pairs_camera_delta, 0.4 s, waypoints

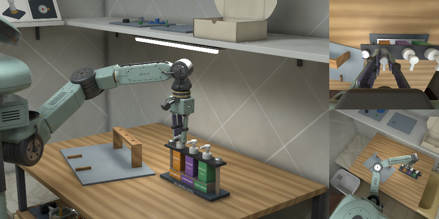R 59 99 1794, 0 97 25, 61 20 -77, 18. Base. Camera 704, 0 -97 -24

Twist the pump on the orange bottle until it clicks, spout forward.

position x=+0 y=+12 z=+4 rotation rx=+0.0 ry=+0.3 rz=+0.1 grip=-10 | base forward=+0 left=+0 turn_left=+0.0
